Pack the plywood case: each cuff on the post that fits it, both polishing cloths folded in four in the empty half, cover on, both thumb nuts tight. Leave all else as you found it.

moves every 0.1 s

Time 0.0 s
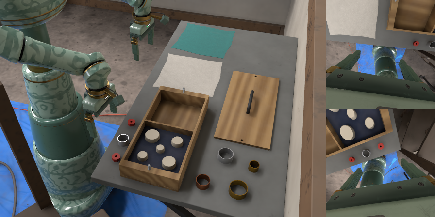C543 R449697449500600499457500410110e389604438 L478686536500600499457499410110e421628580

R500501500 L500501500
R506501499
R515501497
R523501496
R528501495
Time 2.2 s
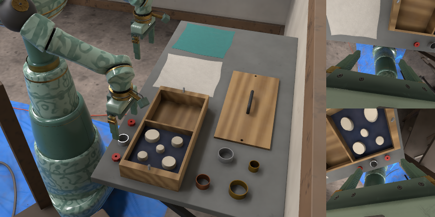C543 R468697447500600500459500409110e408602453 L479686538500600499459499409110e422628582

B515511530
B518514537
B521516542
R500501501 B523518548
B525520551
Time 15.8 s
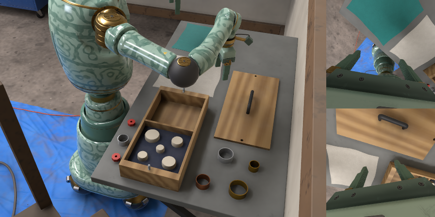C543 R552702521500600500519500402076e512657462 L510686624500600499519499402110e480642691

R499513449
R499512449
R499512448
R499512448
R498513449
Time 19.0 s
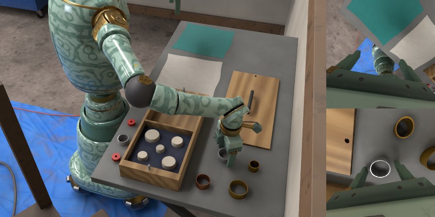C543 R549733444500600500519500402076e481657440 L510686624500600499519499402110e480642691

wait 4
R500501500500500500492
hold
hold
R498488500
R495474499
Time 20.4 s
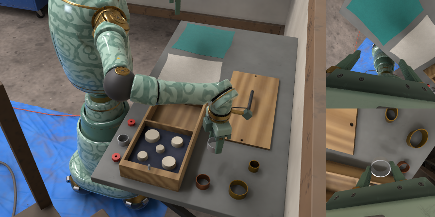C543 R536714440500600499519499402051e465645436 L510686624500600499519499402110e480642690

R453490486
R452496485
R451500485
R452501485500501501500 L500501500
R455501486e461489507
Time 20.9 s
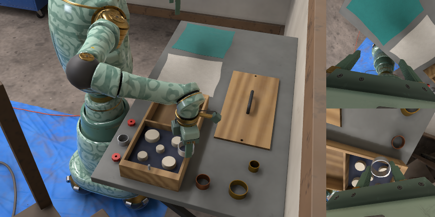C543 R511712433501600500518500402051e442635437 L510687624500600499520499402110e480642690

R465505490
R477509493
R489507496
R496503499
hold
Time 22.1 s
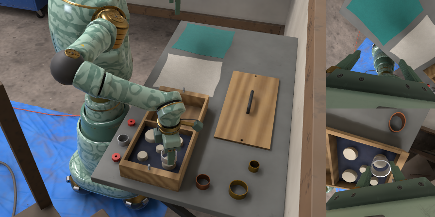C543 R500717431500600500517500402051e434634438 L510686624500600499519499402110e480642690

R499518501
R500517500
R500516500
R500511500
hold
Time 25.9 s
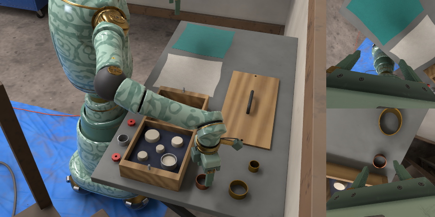C543 R528722416500600500519500402070e461646435 L510687624500600499520499402110e480642690

R499509501
R498517502
R498521502
R499520502
R500519501
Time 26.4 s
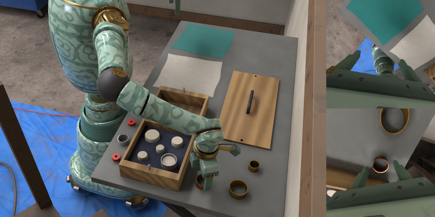C543 R527730417500600500519500402070e463647435 L510687624500600499520499402110e480642691

R499517500
R499511500
hold
hold
R500500500500500500468
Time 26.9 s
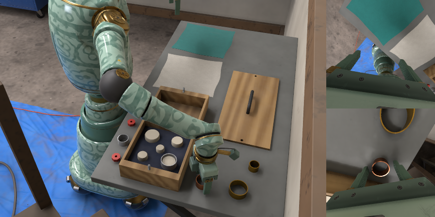C543 R527734417500600500519500402065e465648436 L510687624500600499520499402110e480642690

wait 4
R499501500500500500492
hold
hold
hold
R500486500
R500470501
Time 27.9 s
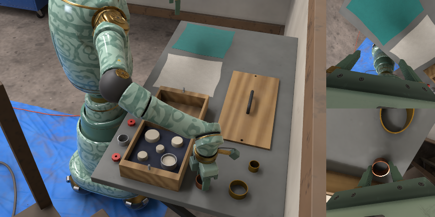C543 R527732417500600500519500402044e464647435 L510687624500600499520499402110e480642691

R497456504
R493453510
R486464524e475488499
R479479537500501501500
R474492545
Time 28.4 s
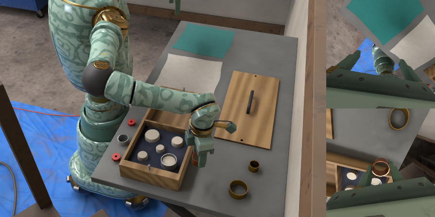C543 R522712426501600499519499402044e452641435 L510687624500600499520499402110e480642690

R472499548
R472502549e478489503
R473502547501501500500e481492503
R479506538
R485509527
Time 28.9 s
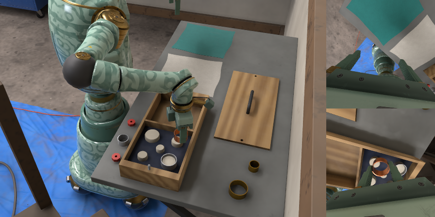C543 R511712448501600499518499402044e442635437 L510687624500600499520499402110e480642690

R492508515
hold
hold
hold
hold
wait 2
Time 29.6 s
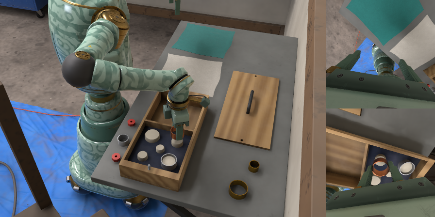C543 R508714453500600500518500402044e442635437 L510687624500600499519499402110e480642690

R499509500
R499516500
R500519500
R500518500
R499517500
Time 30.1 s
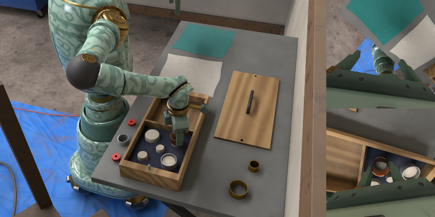C543 R508722453500600500518500402044e444636436 L510687624500600499520499402110e480642690

R500515500
R500510500
hold
R499502500
hold
R499502500500500500510
R499502500500500500508
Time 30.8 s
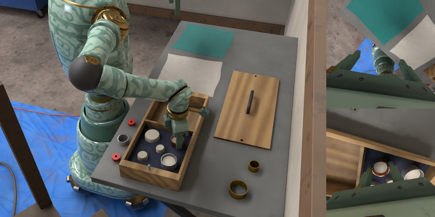C543 R508725453500600500518500402044e446637436 L510687624500600499520499402110e480642690

hold
hold
R500499500
R500487500e493500501
R503476499500500500505
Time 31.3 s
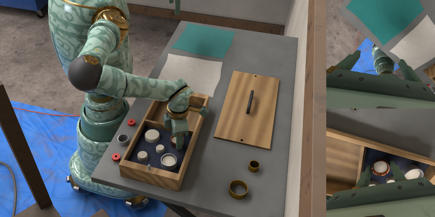C543 R508723453500600500518500402052e445637436 L510687624500600499519499402110e480642690

R515472495500500499500
R528476491501500498500
R540489488501500496500
R546502485501500496500
R548508484501500495500
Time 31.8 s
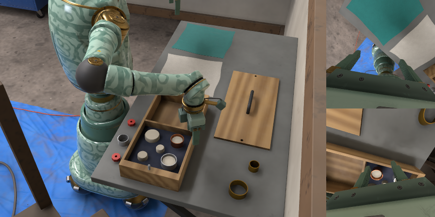C543 R523714448505600501518500402057e452640435 L510687624500600499519499402110e480642691

R549509484501499495500
R548509484500499495500
R548509484500500495500
R548509484500500495500
R549509484500500495500
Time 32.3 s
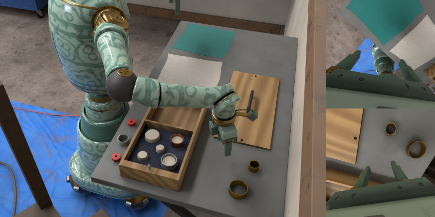C543 R549717439512599503519501402057e471649437 L510687624501600499519499402110e480642691

R548510484500500494500
R547509485500500494500
R540508487500500495500
R531506490e528509516
R517504493499500498500
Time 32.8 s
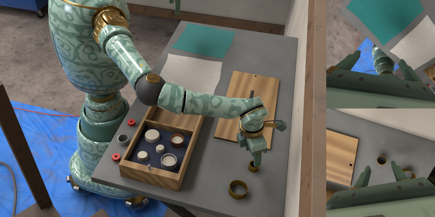C543 R569721432519598505519501402057e489658444 L510687624500600499520499402110e480642690

hold
hold
R500501500
hold
hold
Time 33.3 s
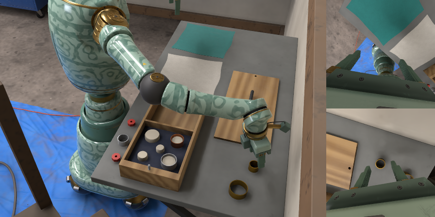C543 R572721431520598504519500402057e491659445 L510687624500600499519499402110e480642690

hold
hold
hold
R500500499
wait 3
R499509501
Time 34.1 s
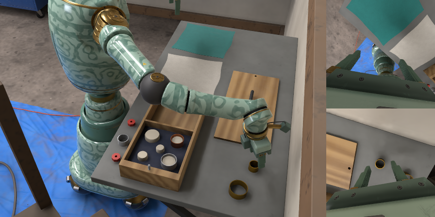C543 R572721431520598504519500402057e491659445 L510687624500600499519499402110e480642690

R498517502
R498521502
R499520501
R500519500
R500517500
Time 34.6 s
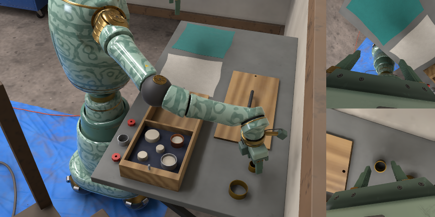C543 R572730432520598504519500402057e492662446 L510687624500600499519499402110e480642690

R499511500
hold
hold
R499500500500500500468
hold
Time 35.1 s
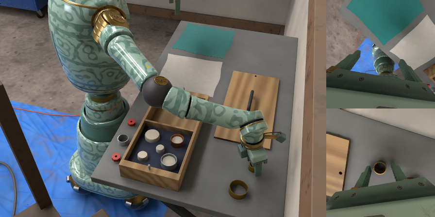C543 R572733432520598504519500402040e492663446 L510687624500600499520499402110e480642690

R500501500
hold
hold
R500501500500500500492
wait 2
R498487500
R493473501
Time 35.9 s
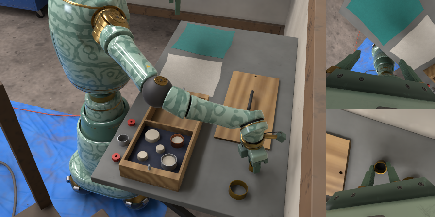C543 R572731432520598504519500402033e492662446 L510687624500600499520499402110e480642690

R480466503
R467469506
R456475507
R451482508
R449487508e451477487
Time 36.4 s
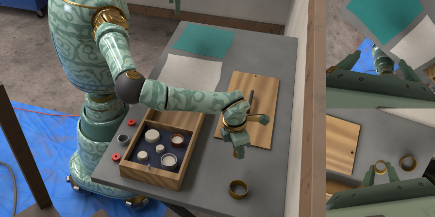C543 R554717435521598503519499402033e472650437 L510687624500600499519499402110e480642690

R448487508
R447489508
R447492508
R447495509501501500500
R447498509
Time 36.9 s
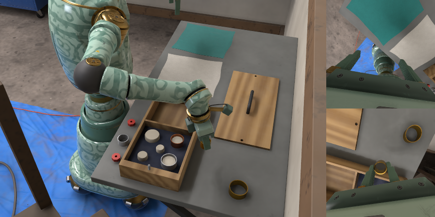C543 R527711440521598503518499402033e446638436 L510687624500600499520499402110e480642690

R447500508e452484510
R446501508e452487513
R447501508500500501500e453488516
R449502508e455489519
R461506507e466494516
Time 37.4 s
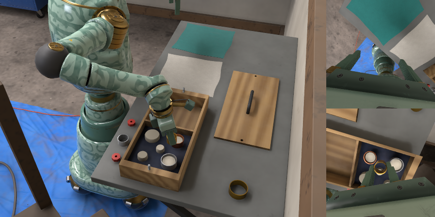C543 R500711444521598503518499402033e422631444 L510687624500600499520499402110e480642690

R473509505e478498511
R487508502
R495504500
hold
hold
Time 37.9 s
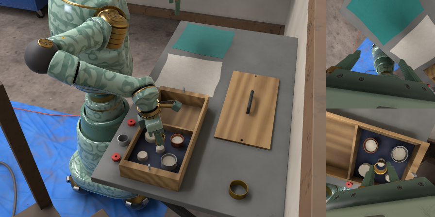C543 R493713446520598503518500402033e416630446 L510687624500600499519499402110e480642690

hold
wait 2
R500510499
R500519499
R500521499
R500518500
